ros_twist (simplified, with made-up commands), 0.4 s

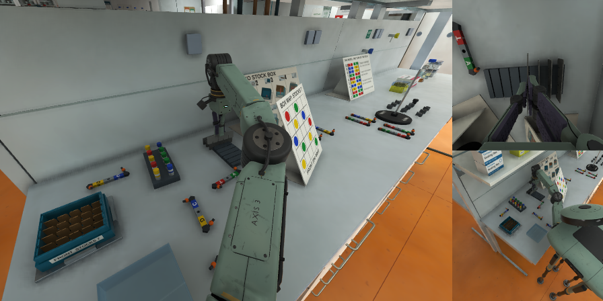R 839 -239 100, 0 0 -100, 99 16 0, 1. Base. Camera 238 -32 452, 76 -29 -57, -36 -93 0

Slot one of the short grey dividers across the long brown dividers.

twist: {linear: {x: -0.093, y: 0.213, z: 0.026}, angular: {x: 0.00, y: 0.00, z: -0.62}}
gripper: {position: 0.000}
cmd_vel: {linear: {x: 0.000, y: 0.000}, angular: {z: 0.000}}
